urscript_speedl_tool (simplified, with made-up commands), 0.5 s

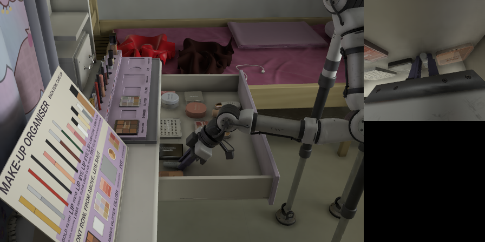R 15 789 873, -58 82 3, -5 0 -100, 17. Base. Camera 804, 1 58 81, 100 -2 0

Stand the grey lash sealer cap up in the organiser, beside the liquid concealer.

speedl(in_tool([-0.064, -0.038, -0.126, 0.04, 0.08, 0.22]), a=5)
rq_move(228)
set_base([0.000, 0.000, 0.000])
